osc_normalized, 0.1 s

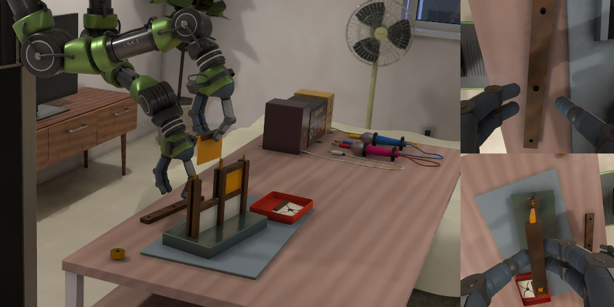R 638 -89 266, -3 1 -100, -100 8 3, 11, tips 0 -15 144, 12 13 146, -12 14 146. L 463 54 57, 0 -1 -100, 100 -8 0, 39, tips 0 29 145, 12 -28 147, -12 -28 147. Base. Camera 1440 -1504 700, -45 85 -28, 87 48 6

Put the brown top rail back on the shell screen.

[0.001, -0.003, -0.009, 0.000, 0.000, 0.000, 1.00, 0.000, 0.000, 0.000, 0.000, 0.000, 0.000, 0.000, 0.000, 0.000, 0.000, 0.000, 0.000, 0.000, 0.000, 0.000, 0.38, 0.000, 0.000, 0.000, 0.000, 0.000, 0.000, 0.000, 0.000, 0.000, 0.000, 0.000, 0.000]
